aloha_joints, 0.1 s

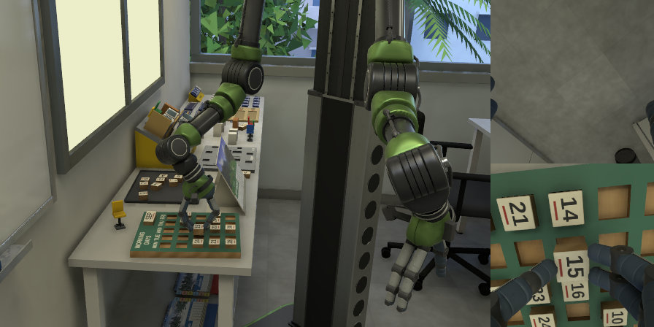R joints -10 4 64 30 -95 46, 391 -110 63, 0 0 -100, 76 -65 0, 25, tips 0 -21 145, 12 21 146, -12 21 147. L joints 41 32 53 -28 -115 -46, 442 594 234, 0 0 -100, -100 0 0, 126, tips 0 75 145, 12 -74 147, -12 -74 147. Torso joints 840. Base. Camera 1198 956 720, -64 -69 -33, -74 67 3
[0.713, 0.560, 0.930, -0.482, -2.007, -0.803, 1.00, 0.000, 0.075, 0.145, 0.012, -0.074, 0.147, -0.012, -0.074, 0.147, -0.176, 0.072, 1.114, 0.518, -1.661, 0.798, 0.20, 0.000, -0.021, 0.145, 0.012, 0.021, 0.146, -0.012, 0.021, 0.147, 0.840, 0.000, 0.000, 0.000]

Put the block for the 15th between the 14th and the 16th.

[0.713, 0.559, 0.930, -0.482, -2.007, -0.803, 1.00, 0.000, 0.075, 0.145, 0.012, -0.074, 0.147, -0.012, -0.074, 0.147, -0.178, 0.079, 1.088, 0.512, -1.645, 0.773, 0.09, 0.000, -0.012, 0.142, 0.012, 0.014, 0.144, -0.012, 0.013, 0.145, 0.840, 0.000, 0.000, 0.000]
